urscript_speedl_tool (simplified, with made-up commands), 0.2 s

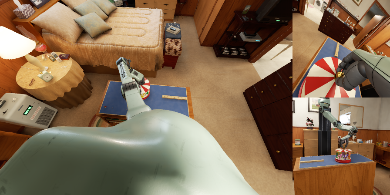R -59 776 592, 6 100 -1, 93 -6 -35, 16, tips 19 36 149, 31 71 150, 8 71 149, -13 51 68. Base. Head 21 62. Camera 1726, 0 88 48, 100 0 0

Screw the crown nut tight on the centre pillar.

speedl(in_tool([0.001, -0.001, 0.005, -0.01, 0.00, -0.12]), a=5)
rq_move(219)
set_thumb([-0.012, -0.055, 0.015])
set_index([0.005, 0.030, 0.010])
set_middle([0.000, 0.022, 0.010])
set_ring([0.000, 0.000, 0.000])
set_base([0.000, 0.000, 0.00])
set_head([0.00, 0.00])
